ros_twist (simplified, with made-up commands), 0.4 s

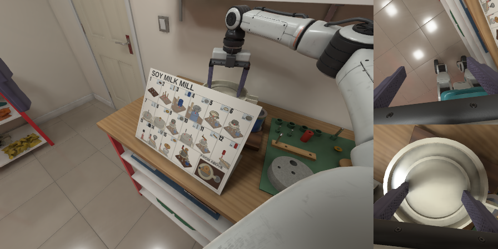R 545 -457 163, 0 0 -100, -67 -74 0, 112. L 415 146 373, 0 0 -100, 0 -100 0, 128. Base. Head -30 43. Camera 141 -41 493, 63 -37 -68, -50 -87 0

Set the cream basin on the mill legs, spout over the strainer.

right_twist: {linear: {x: -0.004, y: 0.000, z: -0.025}, angular: {x: 0.00, y: 0.00, z: 0.00}}
right_gripper: {position: 0.123}
left_twist: {linear: {x: 0.000, y: 0.000, z: 0.000}, angular: {x: 0.00, y: 0.00, z: 0.00}}
left_gripper: {position: 0.128}
cmd_vel: {linear: {x: 0.000, y: 0.000}, angular: {z: 0.000}}
head: {pan: 0.00, tilt: 0.00}
